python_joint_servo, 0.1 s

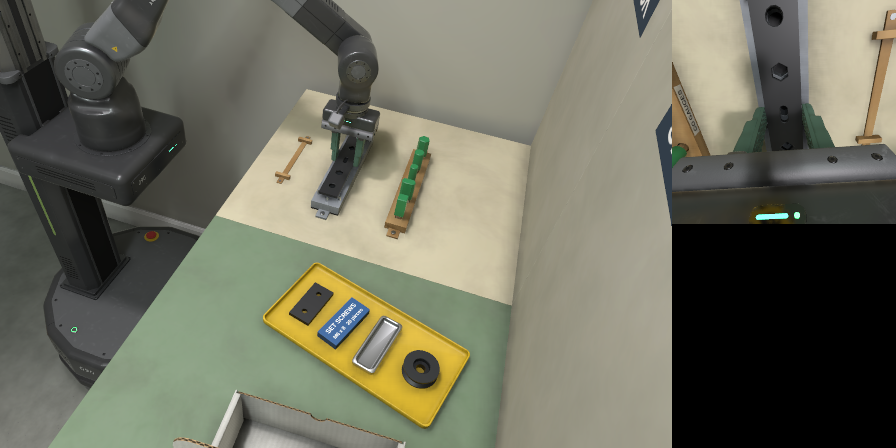R joints -18 46 81 -2 53 109, 588 99 45, 0 -3 -100, -100 -1 0, 40. Torso joints 460. Base. Camera 810 -792 773, -17 68 -72, 94 32 8
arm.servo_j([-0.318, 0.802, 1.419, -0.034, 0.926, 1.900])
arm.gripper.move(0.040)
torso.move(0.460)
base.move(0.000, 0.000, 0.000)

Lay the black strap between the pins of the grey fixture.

arm.servo_j([-0.317, 0.813, 1.427, -0.034, 0.907, 1.900])
arm.gripper.move(0.030)
